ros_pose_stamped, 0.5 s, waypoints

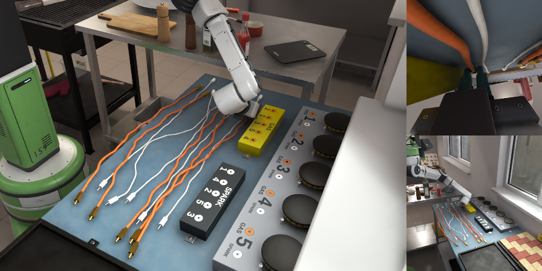R 812 280 20, 10 78 -62, -99 12 0, 13. Base. Camera 1152 -726 721, -37 70 -61, 88 48 1
pose: {position: {x: 0.8118, y: 0.2797, z: 0.0198}, orientation: {x: -0.596, y: 0.673, z: 0.290, w: 0.327}}
gripper: {position: 0.0134}
base: {forward: 0.0000, left: 0.0000, turn_left: 0.000}

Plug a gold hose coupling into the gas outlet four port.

pose: {position: {x: 0.8210, y: 0.2589, z: 0.1179}, orientation: {x: -0.725, y: 0.656, z: 0.108, w: 0.179}}
gripper: {position: 0.0004}
base: {forward: 0.0000, left: 0.0001, turn_left: 0.000}
